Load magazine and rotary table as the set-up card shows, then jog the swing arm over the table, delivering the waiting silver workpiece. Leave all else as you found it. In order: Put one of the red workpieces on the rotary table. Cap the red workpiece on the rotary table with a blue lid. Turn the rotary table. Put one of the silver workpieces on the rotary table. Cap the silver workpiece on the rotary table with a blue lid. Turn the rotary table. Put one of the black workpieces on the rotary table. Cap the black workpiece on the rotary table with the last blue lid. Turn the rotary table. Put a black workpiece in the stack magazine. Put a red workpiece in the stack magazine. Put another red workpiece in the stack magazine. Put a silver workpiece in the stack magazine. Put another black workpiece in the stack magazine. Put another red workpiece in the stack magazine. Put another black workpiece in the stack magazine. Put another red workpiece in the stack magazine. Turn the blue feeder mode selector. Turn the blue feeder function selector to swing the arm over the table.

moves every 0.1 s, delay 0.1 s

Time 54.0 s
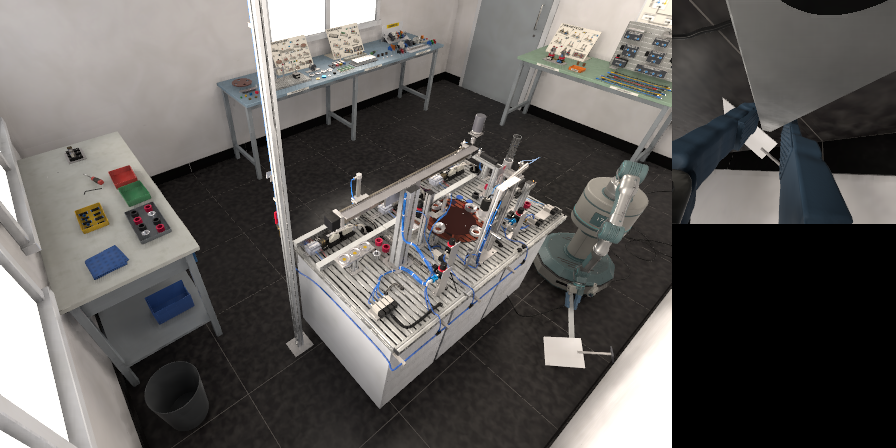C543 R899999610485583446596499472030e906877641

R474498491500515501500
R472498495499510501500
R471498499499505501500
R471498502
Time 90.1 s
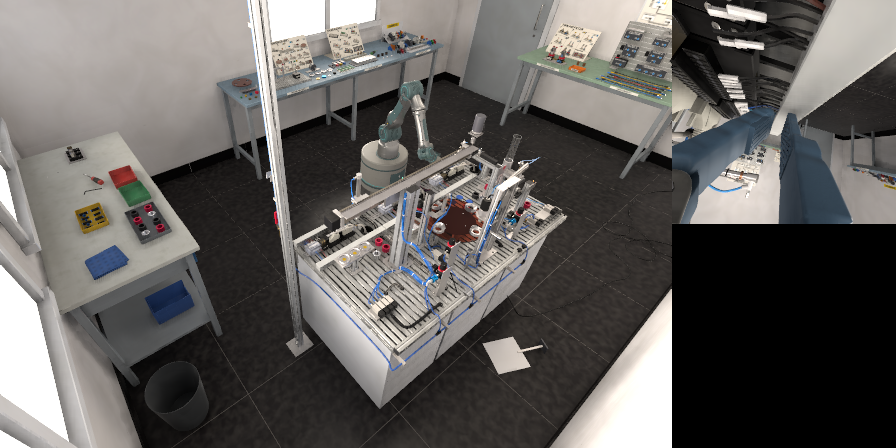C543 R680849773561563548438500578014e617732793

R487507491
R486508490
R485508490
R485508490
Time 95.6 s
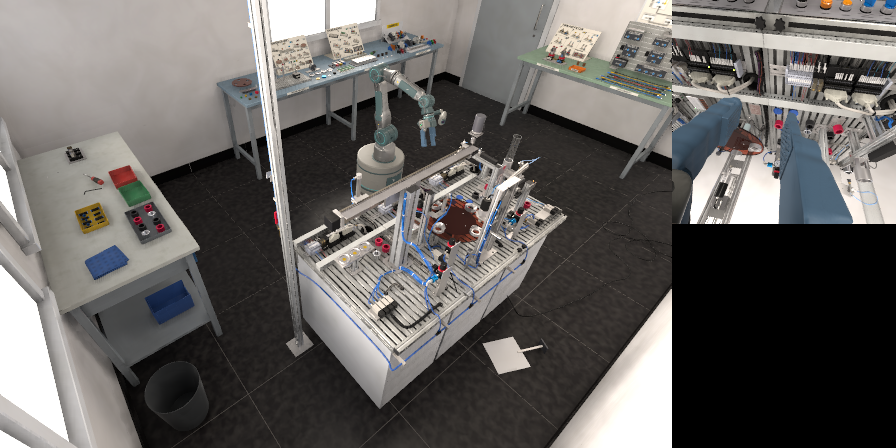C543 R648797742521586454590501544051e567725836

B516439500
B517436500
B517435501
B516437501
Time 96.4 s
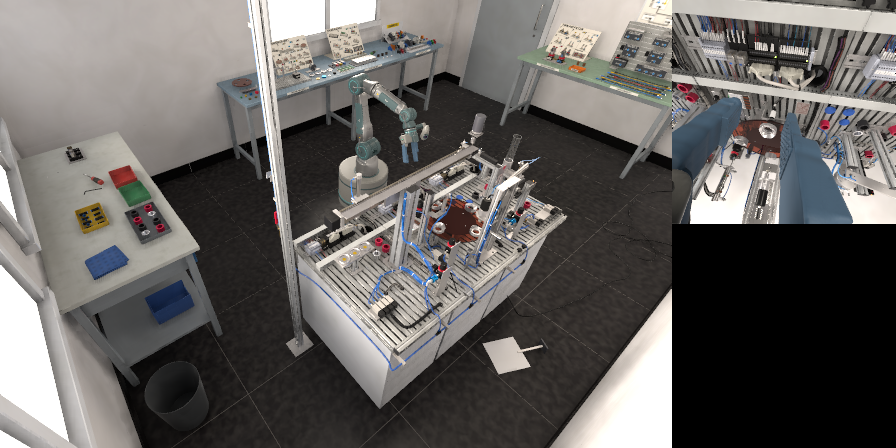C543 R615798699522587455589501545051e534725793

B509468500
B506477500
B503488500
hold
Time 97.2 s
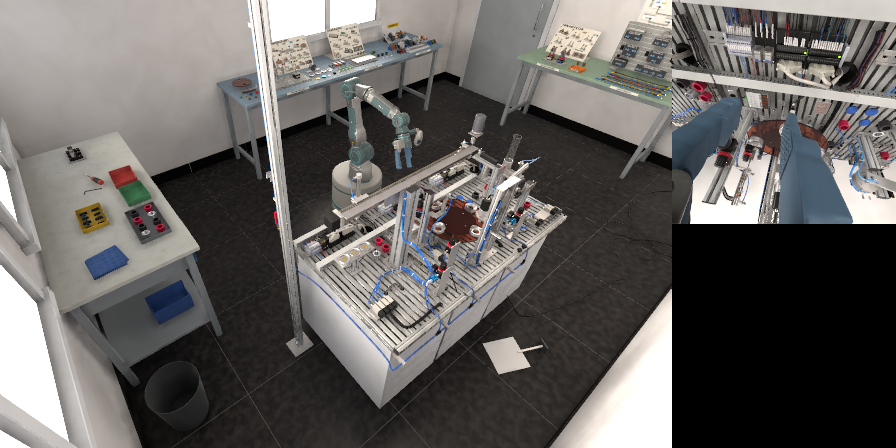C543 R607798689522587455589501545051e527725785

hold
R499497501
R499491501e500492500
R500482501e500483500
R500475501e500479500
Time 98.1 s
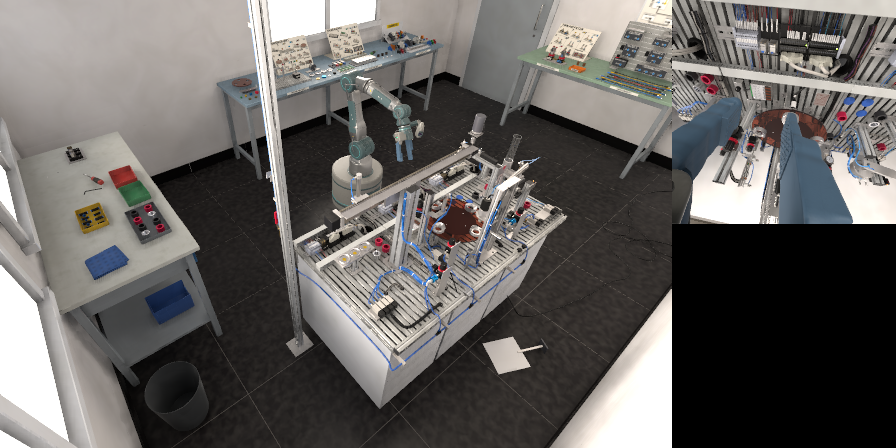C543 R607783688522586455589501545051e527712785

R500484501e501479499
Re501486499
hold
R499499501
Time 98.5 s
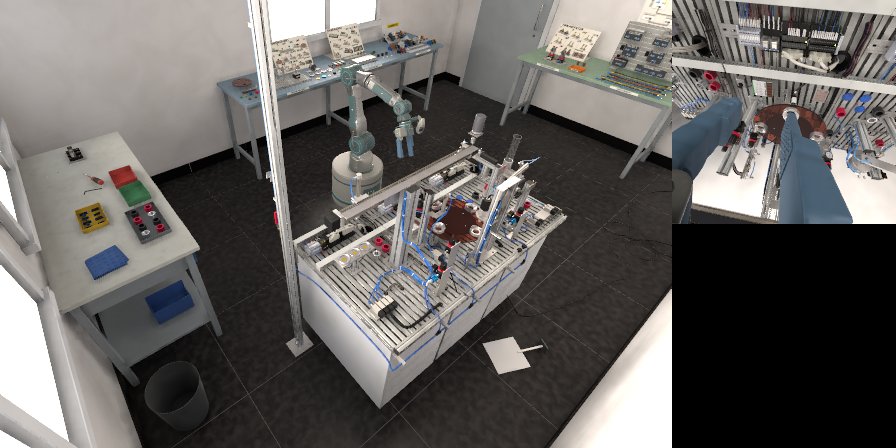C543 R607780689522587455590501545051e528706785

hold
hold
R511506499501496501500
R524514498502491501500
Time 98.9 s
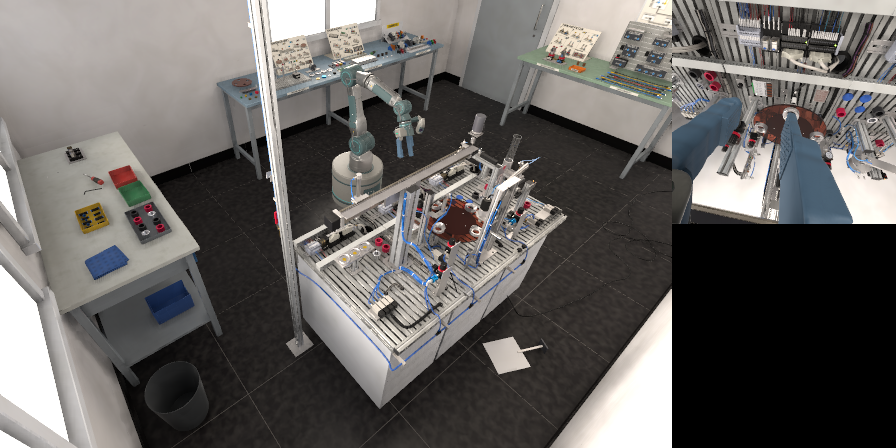C543 R609780689522587456588501547051e529706783

R538522496502487502500
R547527497503484503500
R556531498504480503500
R560532498503478502500
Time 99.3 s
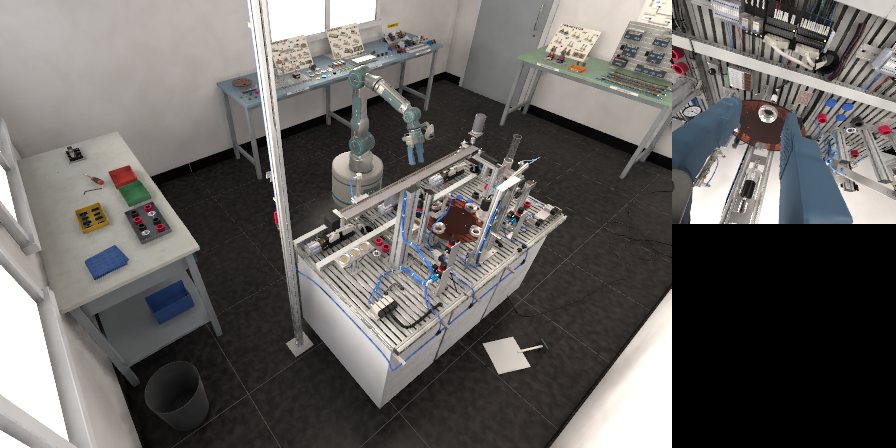C543 R629792687527590466575502566051e543703769

R561532499503478501500
R561531501502478500500
R560532499502479500500
R559533497502480499500
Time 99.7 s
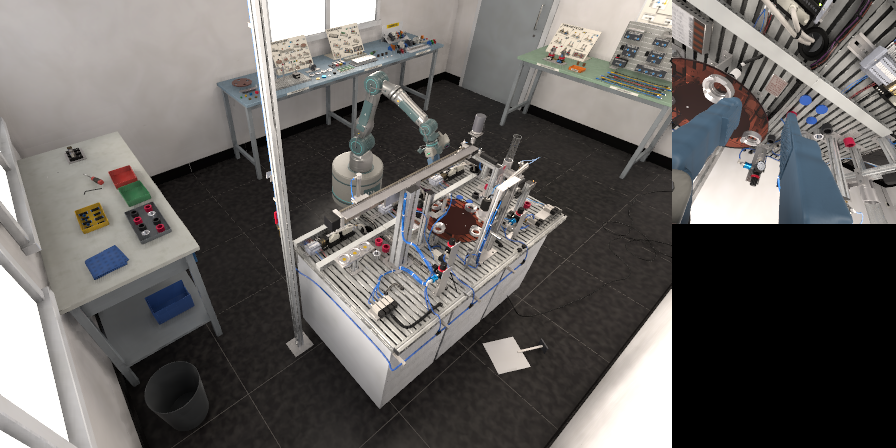C543 R655807686534592479550502587051e565706752

R558536493501482499500
R556537490500484499500
R554538487500485498500
R551538485500486498500
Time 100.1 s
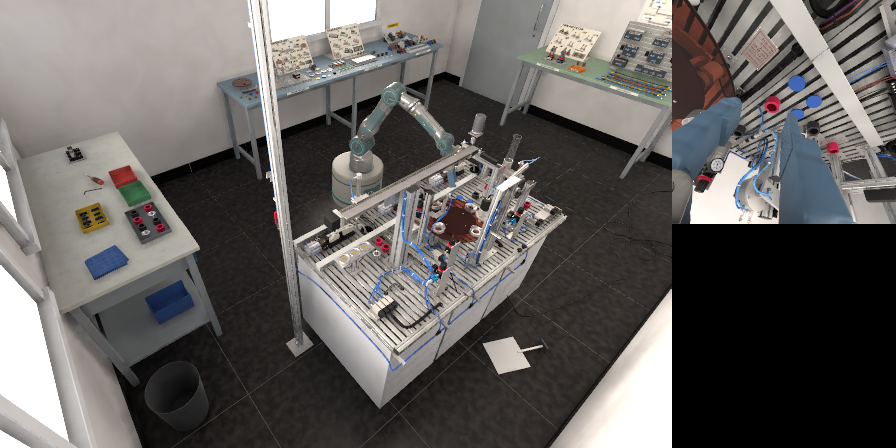C543 R680824682537592489527500596051e587717737

R545535485500489498500
R537529487500491498500
R526520490500494498500
R517513493499496498500
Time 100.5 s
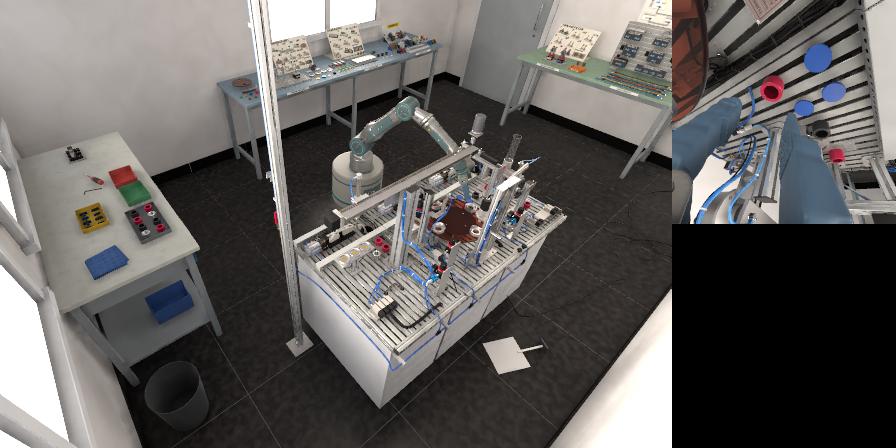C543 R697838677539592495514500599051e602731727

R508505497
R502500499
R499498500500500499500
hold
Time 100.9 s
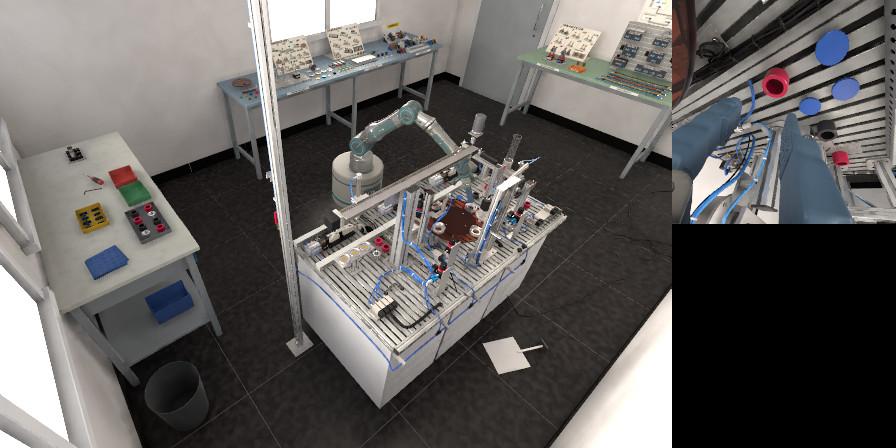C543 R699839676540591495512500599051e604733726

hold
R499498500
hold
R499497499
R498497499
hold
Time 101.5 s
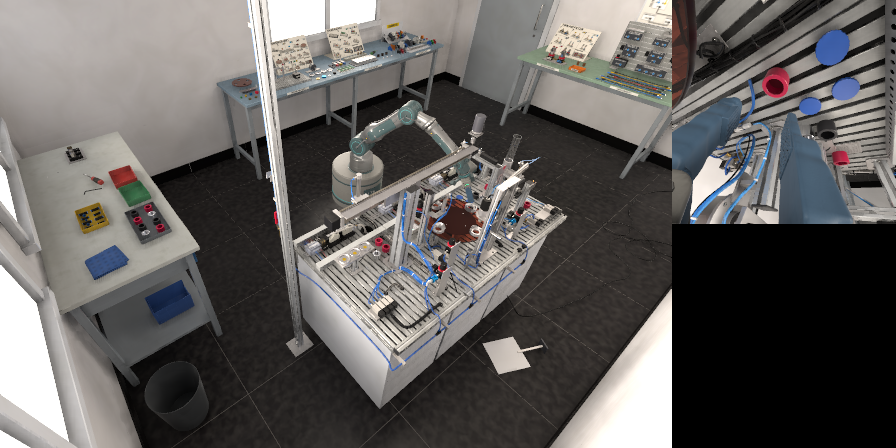C543 R699839676540591495512500599051e604733726

hold
R499498500
hold
R499505501
R498516502
R498523502
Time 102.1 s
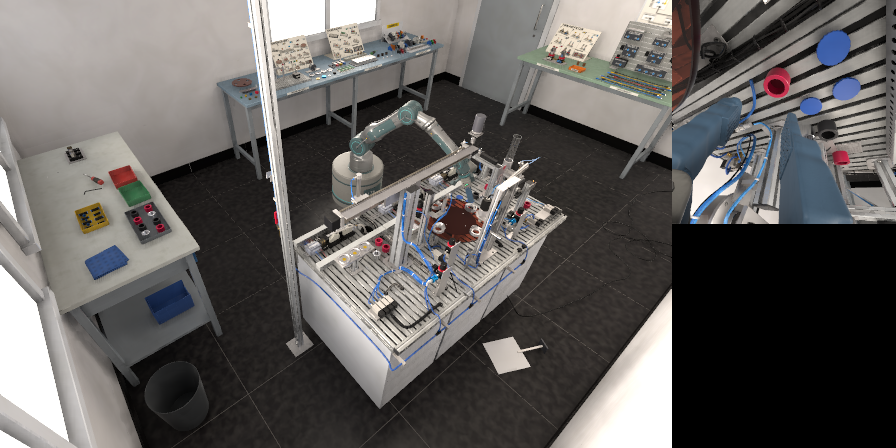C543 R699841676540591495512500599051e605734725

R499523502
R499521502
R499517501
R499512500
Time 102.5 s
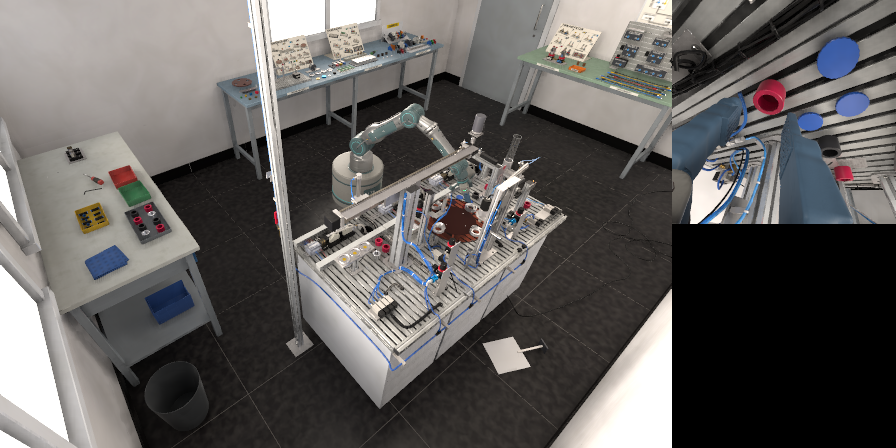C543 R699851676540591495512500599051e608738724

R500508499
R500506498
R499506499
R499504499
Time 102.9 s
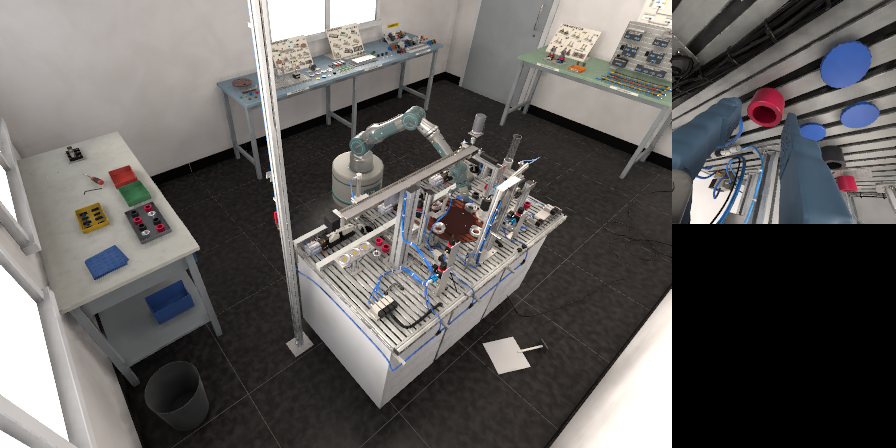C543 R700856676540591495512500599051e609740722

hold
hold
R498498501500500500480
hold
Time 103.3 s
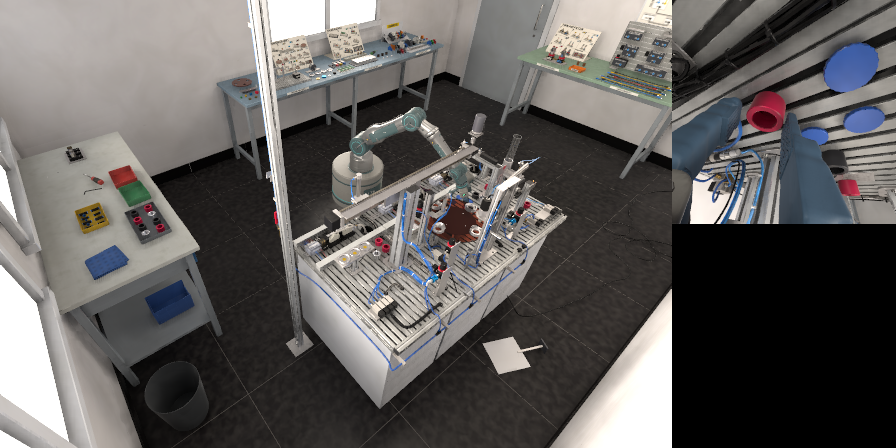C543 R700857676540591495512500599051e610740722

R499498500
hold
hold
hold
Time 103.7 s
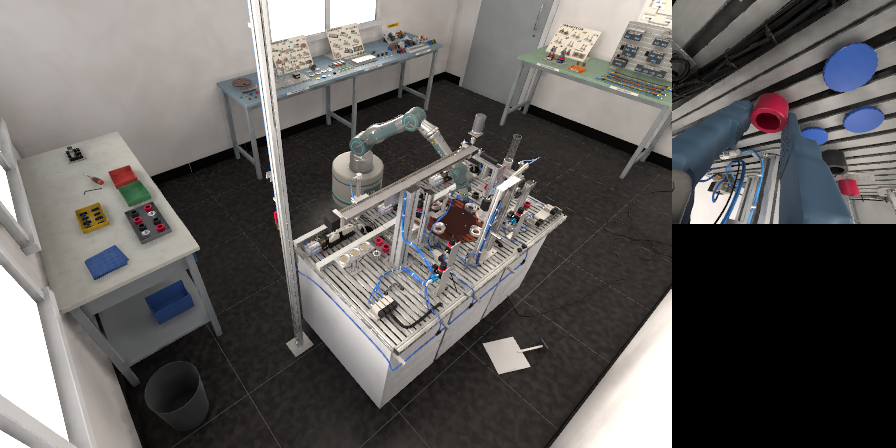C543 R700857676540591495512500599038e610740722

R498487501
R496475501
R493463501
R489457501500501500500
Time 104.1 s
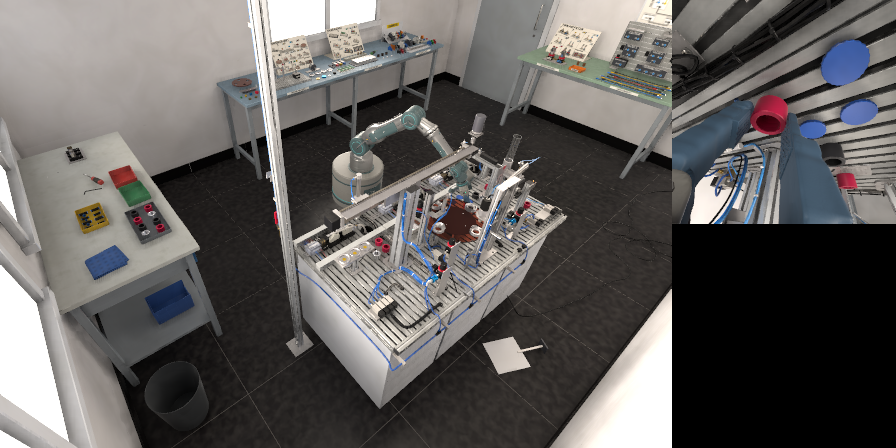C543 R699850676540591495512500599037e606736724

R477453503500503500500
R464453502500505500500
R456457492500508500500
R452464480501511501500
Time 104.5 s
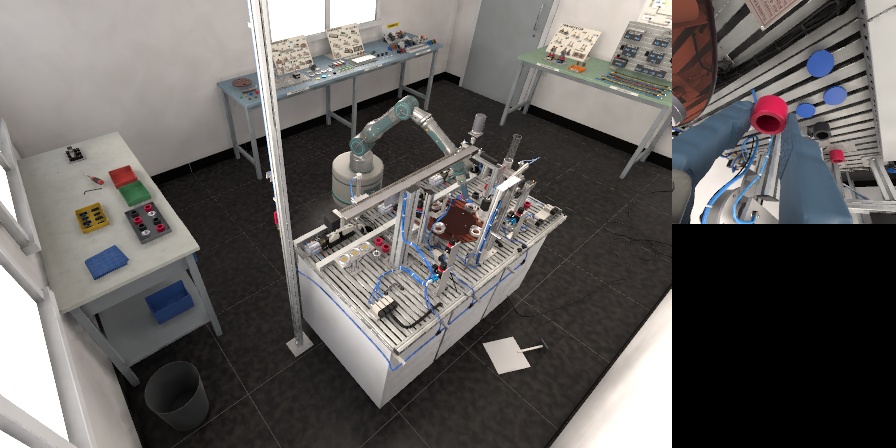C543 R688830676541591492518501598037e592722731

R452472471501512501500
R453478467500513501500
R457484470500512501500
R463488475500510501500
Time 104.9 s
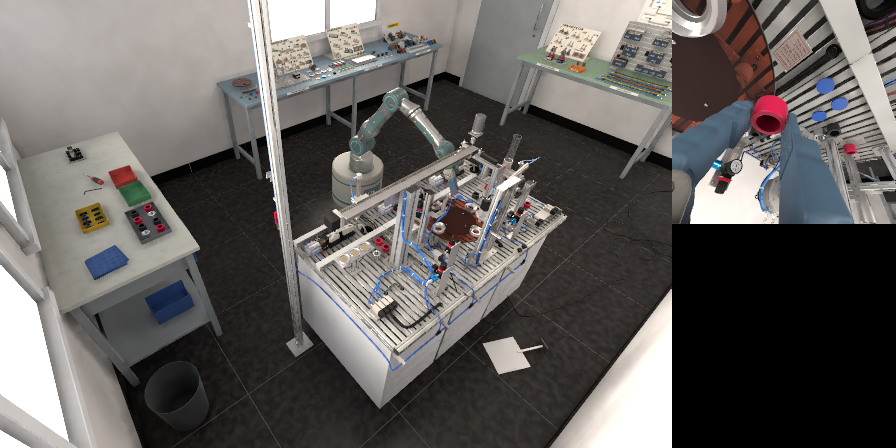C543 R668819664539591486535500594037e580716732

R472492482500508501500
R481494489499506501500
R490497495
hold
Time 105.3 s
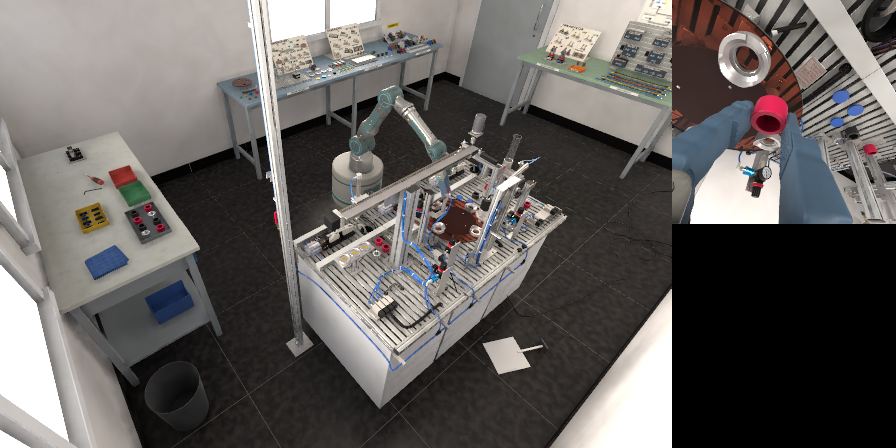C543 R657816657536591482545500589037e576714732

hold
hold
hold
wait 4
R491503495501500499500
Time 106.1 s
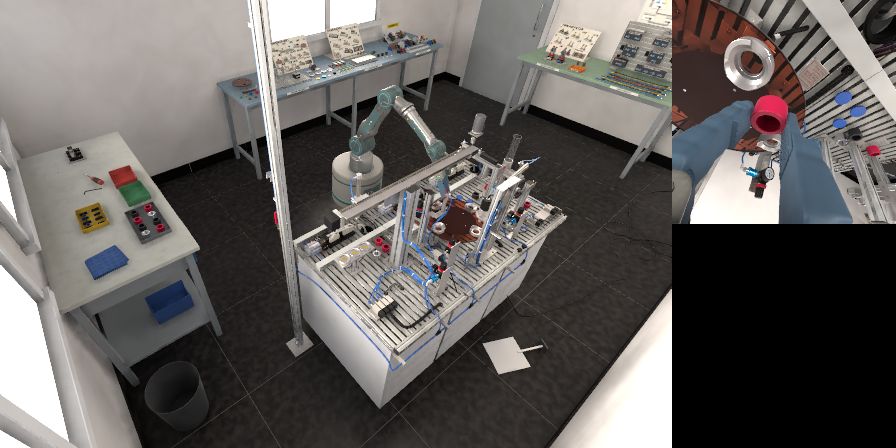C543 R657816656536591482545500589037e576715732

R483507490
R479509486501500499500
R479509487501500499500
R484511491
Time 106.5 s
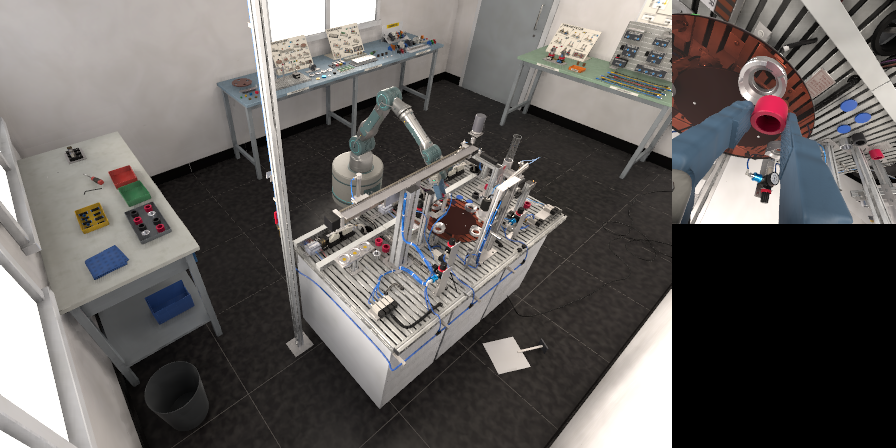C543 R649820651538591483545498589037e574715729

R490512495
R495510498
R498508499
R499506501
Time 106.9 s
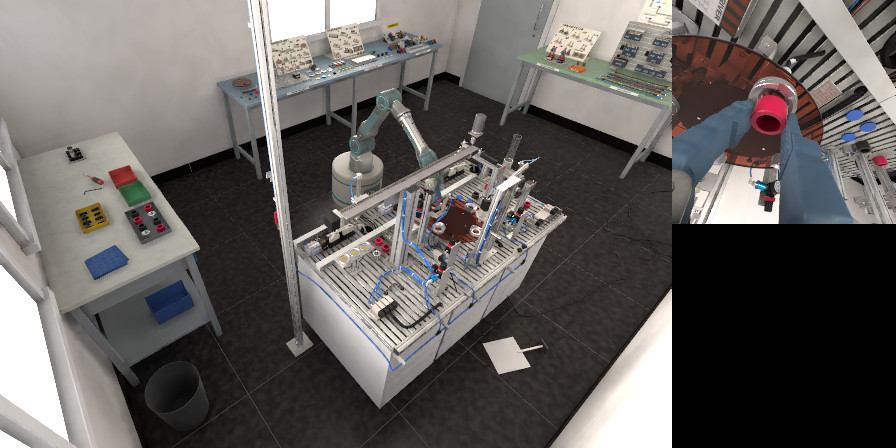C543 R647825649538591483545498589037e574716726

R499505501
hold
hold
R500499501
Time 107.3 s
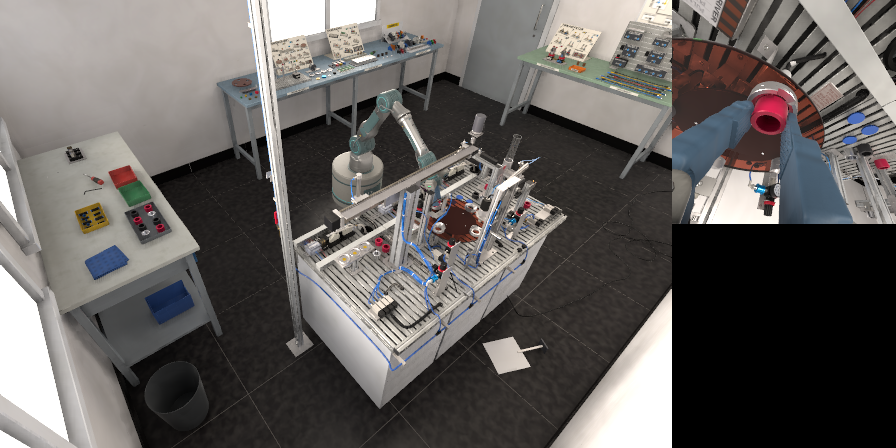C543 R646827649538591483545498589037e574717726

hold
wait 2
R499498501500500500510
hold
hold
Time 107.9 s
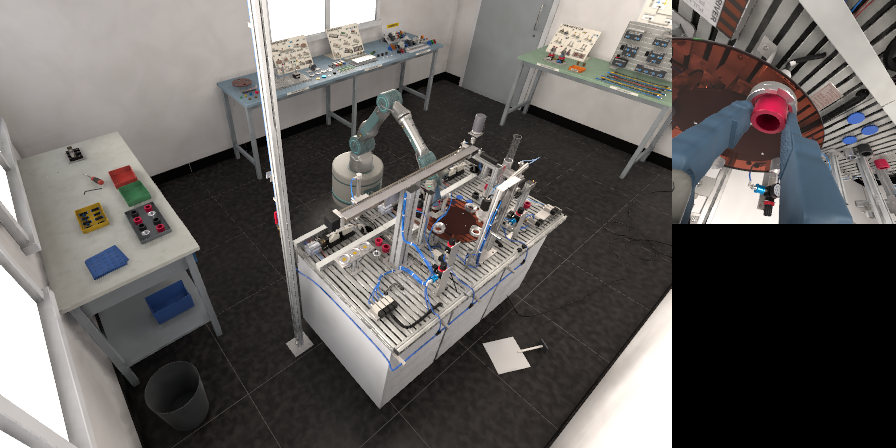C543 R646827649537591483545498589047e574717726

hold
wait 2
R499493503
R498483507
R497477514501501500504
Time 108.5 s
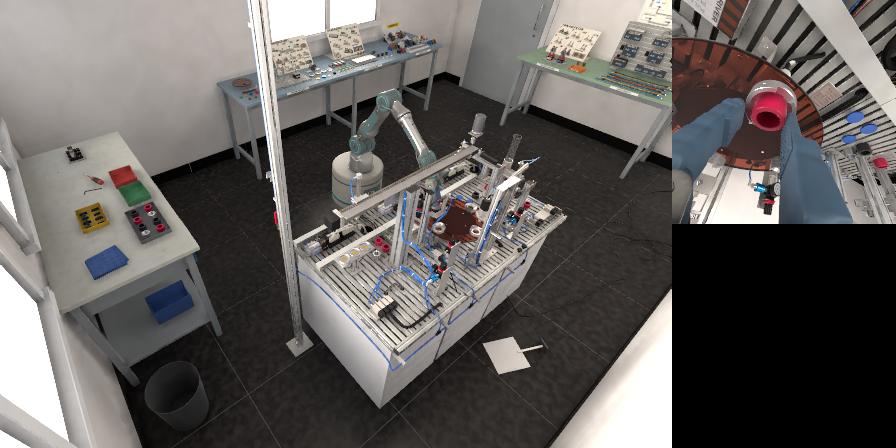C543 R646824650537591483545498589047e573715728

R497476523502504501500
R507483528503508501500
R524494528504512502500
R537504524504514502500
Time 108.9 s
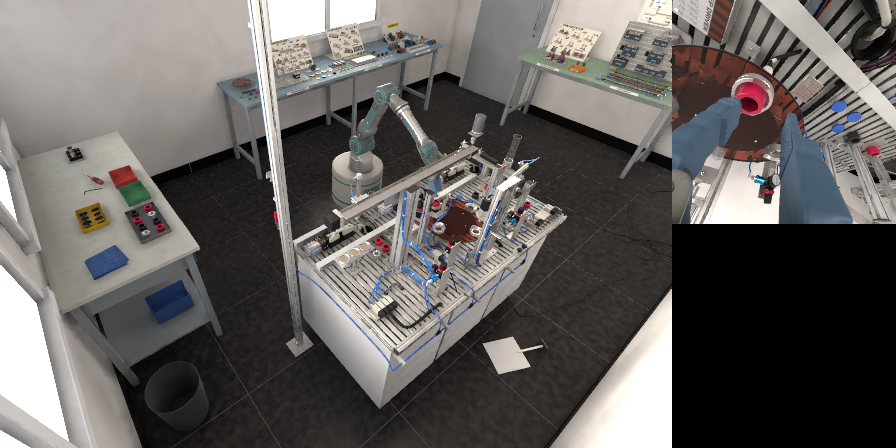C543 R650817661534592483555495583051e572712735

R543508524504515501500
R546511525503516500500
R548514525502516500500
R551519524501516499500
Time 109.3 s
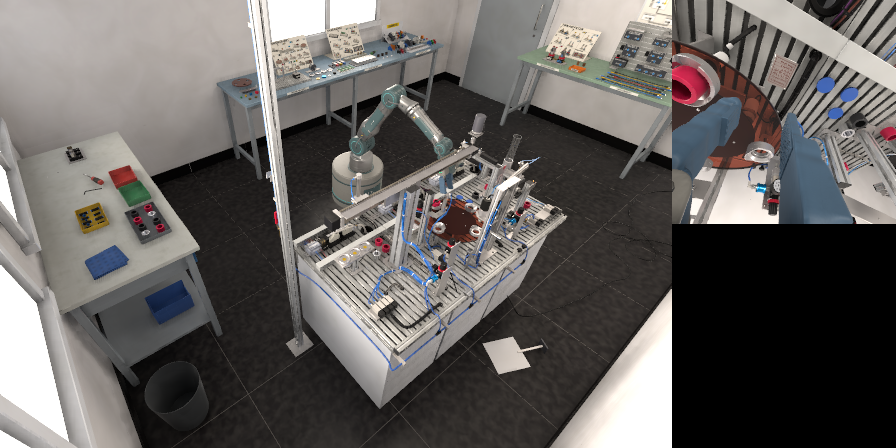C543 R671822671528594480573493568051e585717736

R554523523501516497500
R554526523501515496500
R553527522500514495500
R548526520499513495500
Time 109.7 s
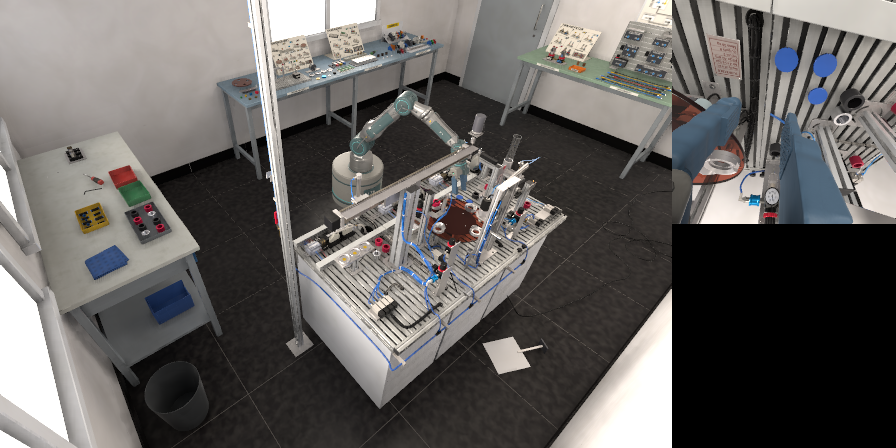C543 R695834682526593475586489550051e603727736

R541523518499511495500
R532518515500508495500
R521512510500505496500
R511506505500503497500
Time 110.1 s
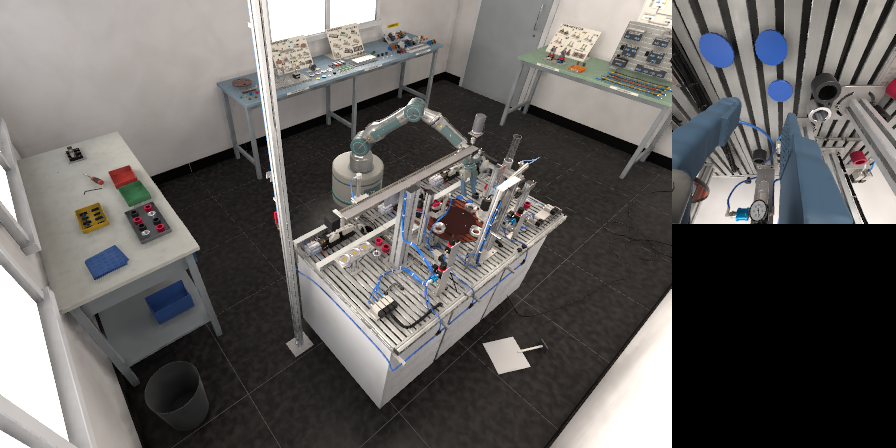C543 R709843688527592471591485538051e614736738

R504501502
hold
hold
hold
hold
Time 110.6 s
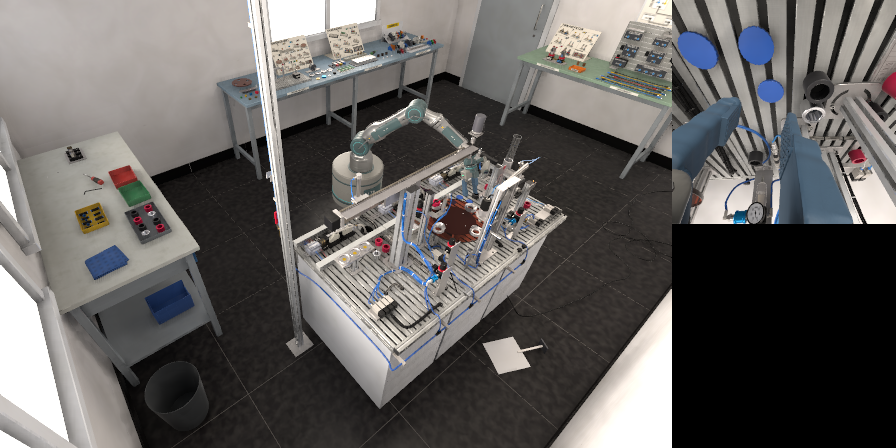C543 R711844689528591471591484537051e615737739

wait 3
R501509499
R503519498
R504523497
R504520497
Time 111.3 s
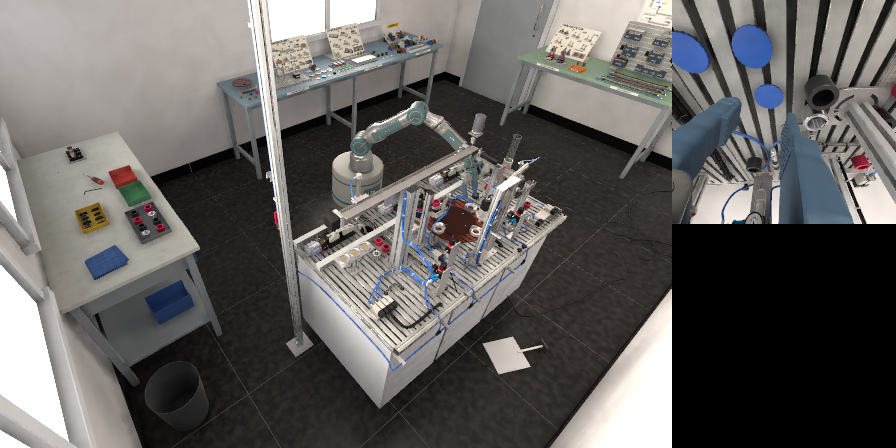C543 R712851688528592471591484537051e618741737

R502516498
R500511500
R499504501
R499501501
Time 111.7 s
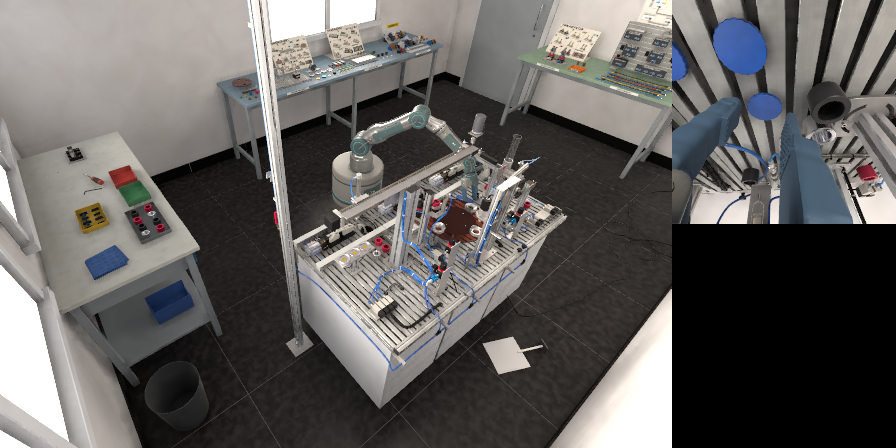C543 R713857687528591471591484537051e620744736

hold
hold
hold
R498500500
R499501500
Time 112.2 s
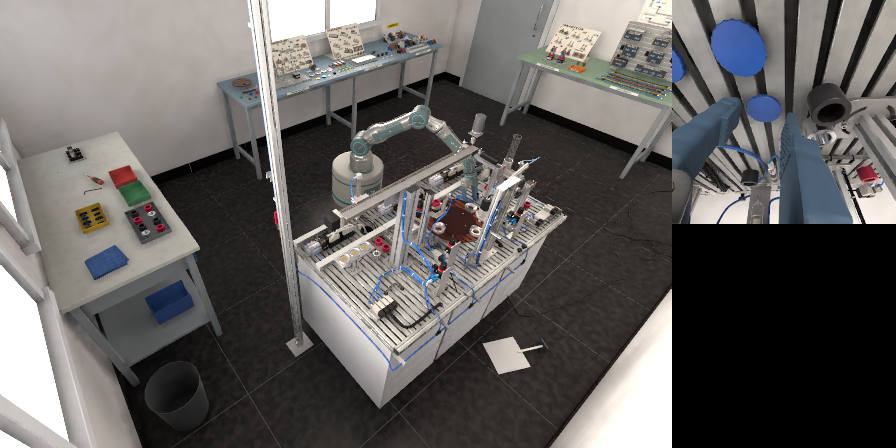C543 R713857687528591471591484537051e621744736

R499502500
R499502500
R499498500
hold
hold
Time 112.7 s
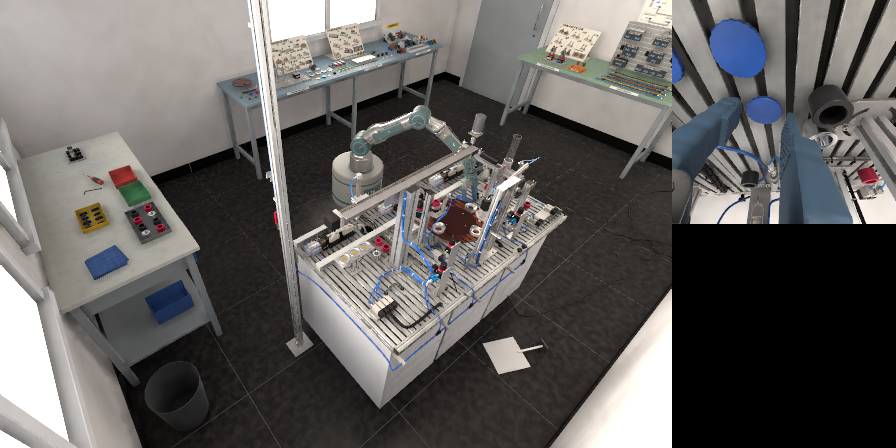C543 R713858687528591471591484537051e621745736

hold
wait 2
R497498500500500500473
hold
hold
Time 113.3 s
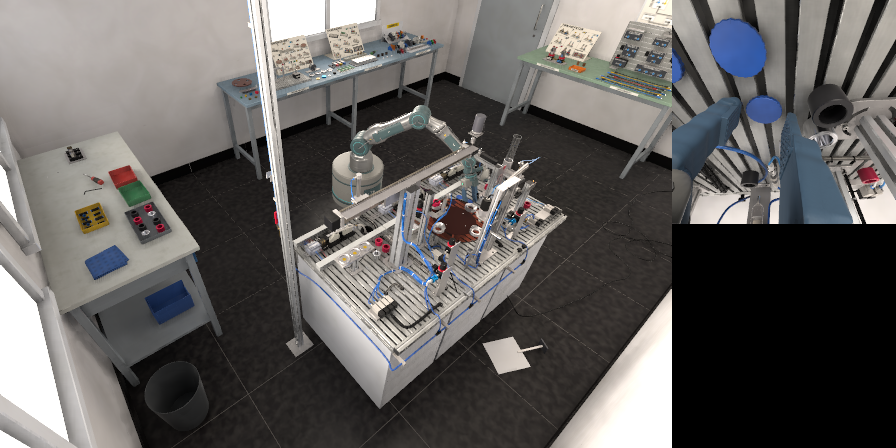C543 R713857687528591471591484537047e621744736

hold
hold
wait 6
R497488502499501499500
R495476504
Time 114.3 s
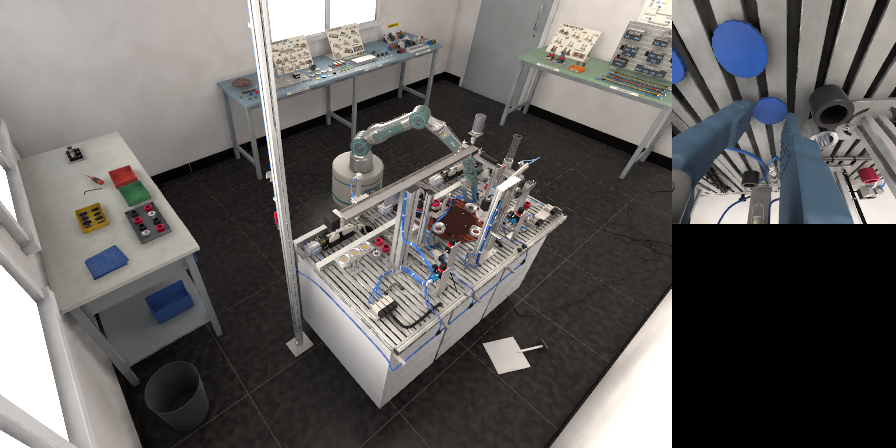C543 R713857687528591471592484537039e620743736

R487465505
R476463502501501501500
R464464488501503501500
R455468474500504501500
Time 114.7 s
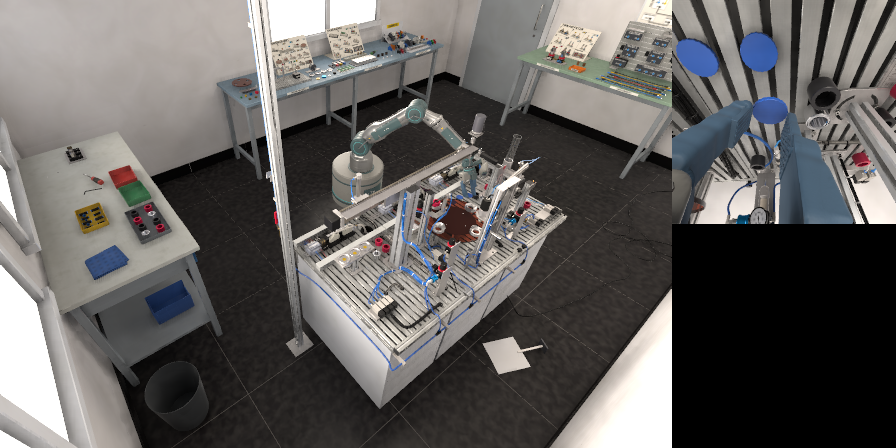C543 R706843688528591470592484536039e610732739

R450471466500505500500
R450471465500505500500
R452471464500505501500
R454472462500504501500
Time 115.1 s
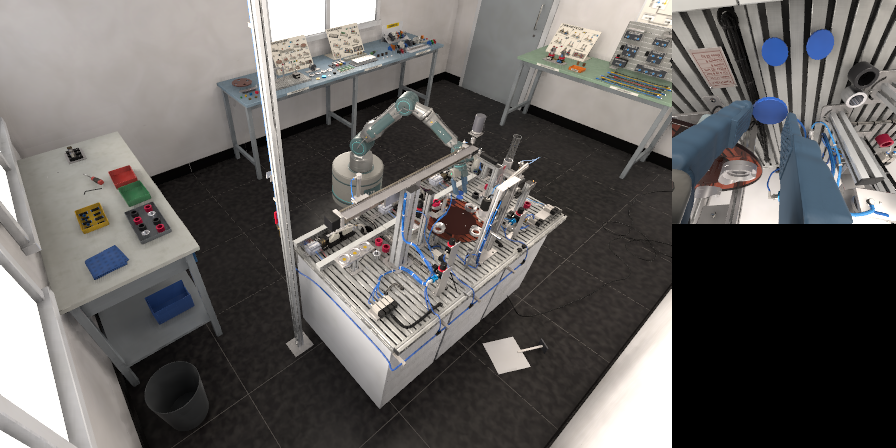C543 R685830673526591468594483529039e595722736

R456473460500504501500
R458473459500505501500
R464475463500504500500
R471479468499503500500
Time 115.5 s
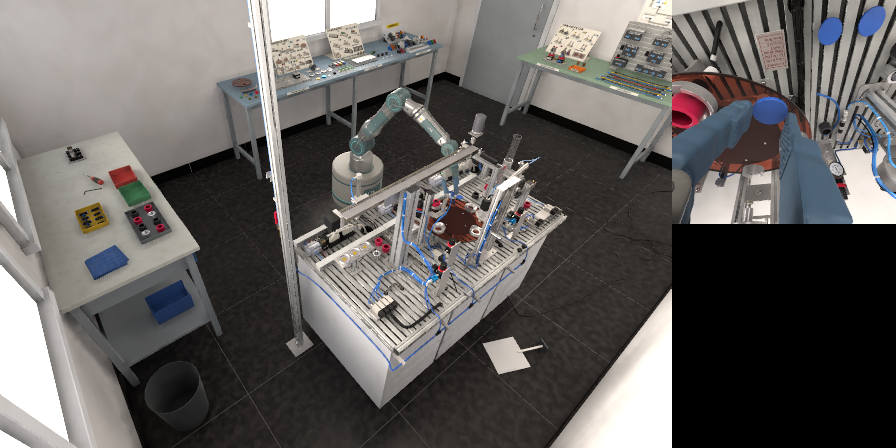C543 R667819656524591467596483523039e584718732

R478485477499503500500
R486490485
R493494493
hold
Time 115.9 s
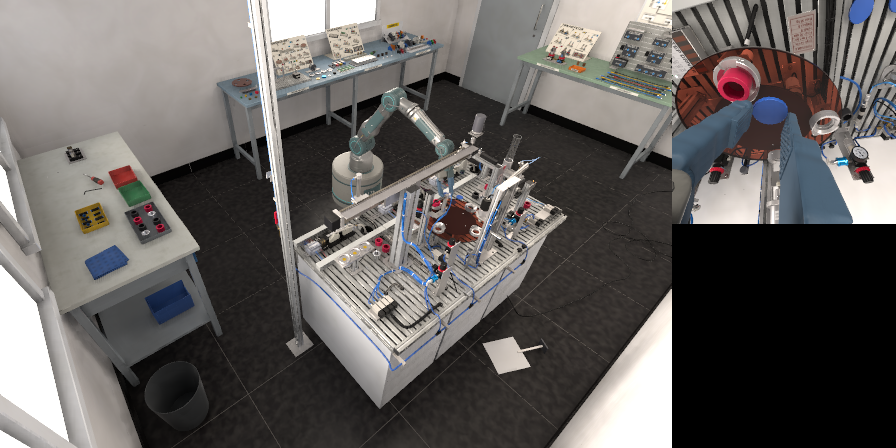C543 R659814647523591466596483521039e581717731

hold
hold
hold
R487502498
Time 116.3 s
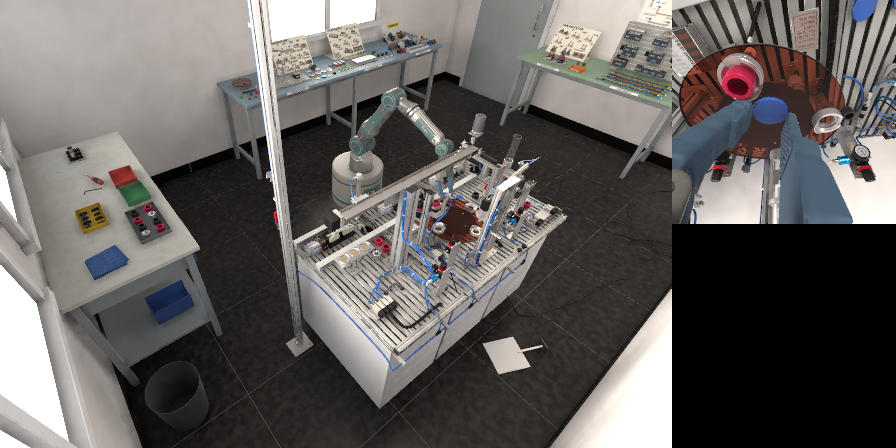C543 R659813647523591466596483520039e581717731

R476506495
R473508495501500499500
R478510496
R487511498
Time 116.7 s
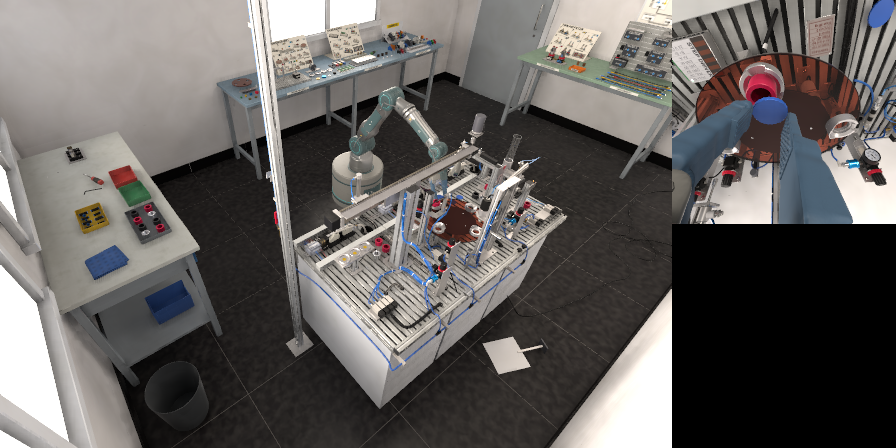C543 R649817644524591466596482520039e577716730

R495510500
R499508501
R500506501
R500505501
